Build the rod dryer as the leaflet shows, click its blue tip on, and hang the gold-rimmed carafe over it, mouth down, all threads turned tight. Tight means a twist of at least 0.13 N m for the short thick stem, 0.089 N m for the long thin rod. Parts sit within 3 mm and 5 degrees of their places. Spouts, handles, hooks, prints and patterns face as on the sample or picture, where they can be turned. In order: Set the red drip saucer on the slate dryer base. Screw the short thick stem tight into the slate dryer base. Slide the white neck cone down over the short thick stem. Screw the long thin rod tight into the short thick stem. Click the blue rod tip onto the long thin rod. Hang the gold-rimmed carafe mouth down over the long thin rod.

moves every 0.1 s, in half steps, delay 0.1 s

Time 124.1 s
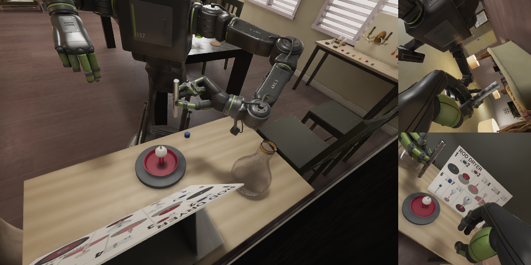C546 R434569366499600500554500416020t515530624i524564625m506564625r490540566l479539559e353537419 L493584355404506474527512404009t515465624i523441625m505442625r490457556l478459551e576558403

L459576470480518504500
L472560481488510503500
L488536492494504501500
L496512500
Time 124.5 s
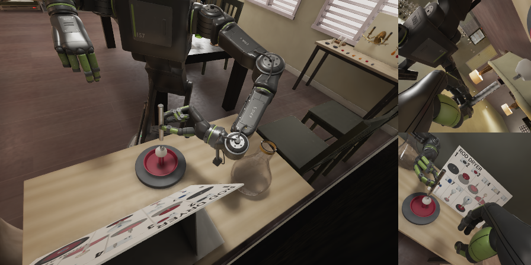C546 R434569366499600500554500416020t515530624i524564625m506564625r490540566l479539559e353537419 L486599350401500486514501401009t515465624i523441625m505442625r490457556l478459551e564566393

hold
hold
hold
hold
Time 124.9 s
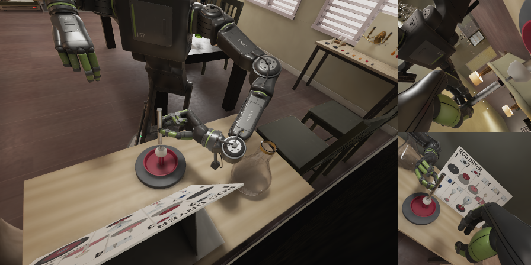C546 R434569367499600500554500416020t515530624i524564625m506564625r490540566l479539559e353537419 L486600350401500486514501401009t515465624i523441625m505442625r490457556l478459551e564566393

hold
L501496502
Le496494495
hold
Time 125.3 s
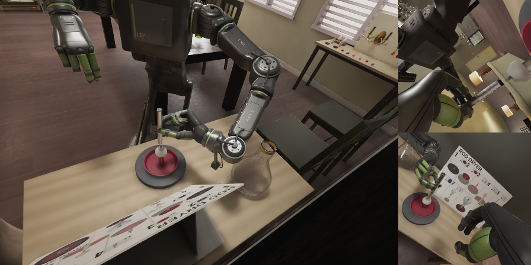C546 R434569366499600500554500416020t515530624i524564625m506564625r490540566l479539559e353537419 L486600350401501485515501401009t515465624i523441625m505442625r490457556l478459551e564566393

hold
hold
L500504504496500500500
L501512506491500499500
hold
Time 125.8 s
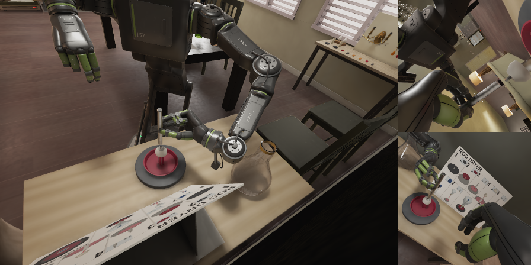C546 R434569366499600500554500416020t515530624i524564625m506564625r490540566l479539559e353537419 L486601350401500485514499401009t515465624i523441625m505442625r490457556l478459551e564566393

hold
hold
L501500502
L500502500
L500504500
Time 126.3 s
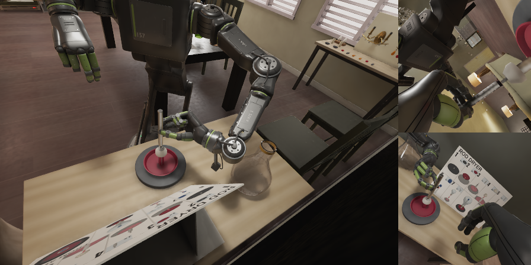C546 R434569366499600500554500416020t515530624i524564625m506564625r490540566l479539559e353537419 L486602350401500485515497401009t515465624i523441625m505442625r490457556l478459551e564566393

L499504503
L499506503
L499506503t499483494m500510495
L499504503
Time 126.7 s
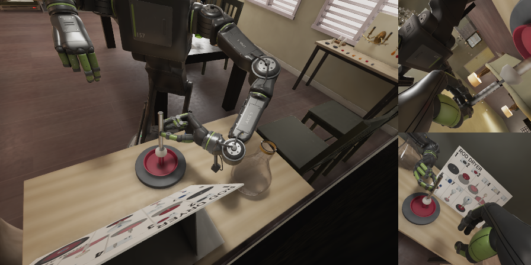C546 R434569366499600500554500416020t515530624i524564625m506564625r490540566l479539559e353537419 L486604350401500485515497401009t515465624i523441625m505442625r490457556l478459551e563567393

L497504503
L499504503
L499506503
L499504503
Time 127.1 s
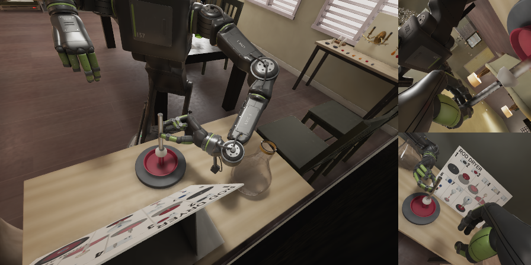C546 R434569366499600500554500416020t515530624i524564625m506564625r490540566l479539559e353537419 L486606350401500485515497401009t515465624i523441625m506442625r490457556l478459551e563568393

L501496502
hold
hold
hold
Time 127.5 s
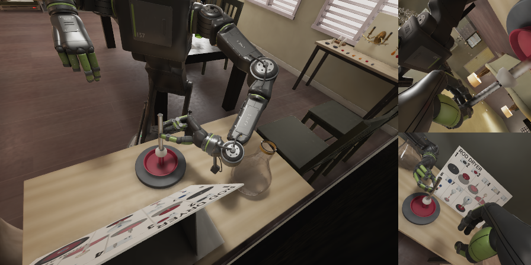C546 R434569366499600500554500416020t515530624i524564625m506564625r490540566l479539559e353537419 L486606350401500485515497401010t515466624i523441625m506441625r490457556l478459551e563568393

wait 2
Lt500488496i499505498m500507497
Lt500497499i500501499m500502499
Lt500502500i500498500m500499500
Lt500504500i500497500m500497500
Lt500505500i500495500m500494500r500500501l500500501
L499498503t500505500i500495500m500494500r500501502l500501503
Li500497500m500496500r500502506
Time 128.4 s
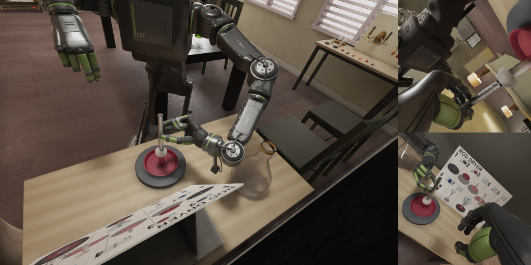C546 R434569366499600500554500416020t515530624i524564625m506564625r490540566l479539559e353537419 L486606350401500485515497401019t515470624i524436625m506437625r490457557l478459551e563568393

Lr500501504l501502505
Ll500501504
Lr500500502l500500502
Ll500500502
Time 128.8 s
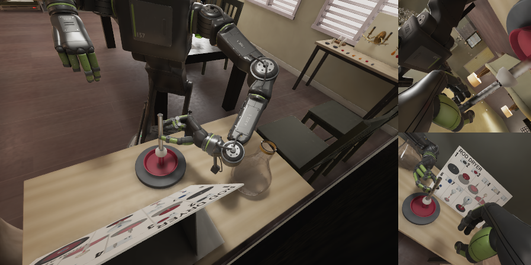C546 R434569366499600500554500416020t515530624i524564625m506564625r490540566l479539559e353537419 L486606350401500485515497401023t515472624i524434625m506434625r490459561l478461557e563568393

Lr500500502l501501502
Lr500500502l501501502
L499490503t500503500i500496500m500497500r500500502l501500502
L499468503497502497500
L499452503494504492500r500501501
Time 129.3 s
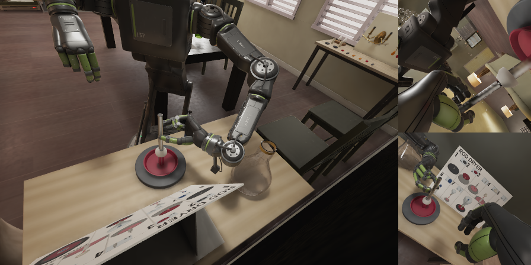C546 R434569366499600500554500416020t515530624i524564625m506564625r490540566l479539559e353537419 L486605350401500486514497401027t515474624i524432625m506432625r490459565l479461559e564567393

L498462501488510483500r500501501
L498480501485514476500
L496486500484516472500
L496486500481516471500
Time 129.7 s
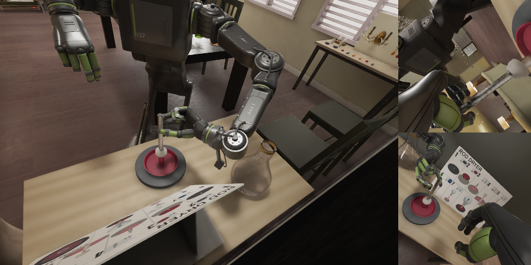C546 R434569367499600500554500416020t515530624i524564625m506564625r490540566l479539559e353537419 L486599350401511492507488401030t515475624i524430625m506431625r490460566l479461560e564561392

L496486502481516471500
L498486501481516471500
L498486501481516471500
L496488502484516472500
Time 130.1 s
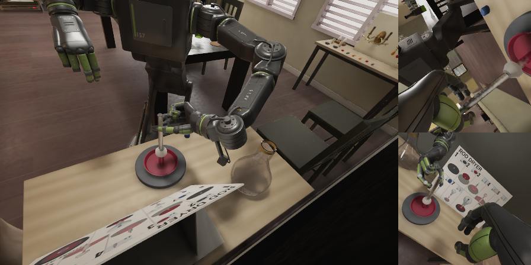C546 R434569366499600500554500416020t515530624i524564625m506564625r490540566l479539559e353537419 L486597349406534501489473404030t515475624i524430625m506431625r490460566l479461560e560551389

L496488502484516472500e476460489
L496486502481516471500e473456488
L496486502481514471500e474458490
L494488502481514471500
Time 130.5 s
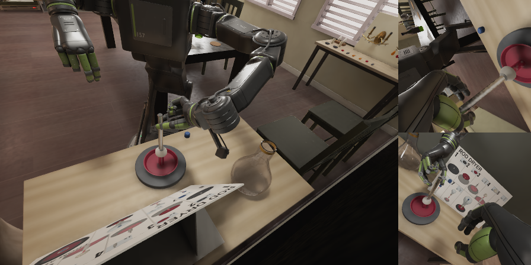C546 R434569366499600500554500416020t515530624i524564625m506564625r490540566l479539559e353537419 L486595349416553506471465411030t515475624i524430625m506431625r490460566l479461560e555542387

L494486502481516471500
L496488502484516472500
L496488502484516472500
L495488504481516471500
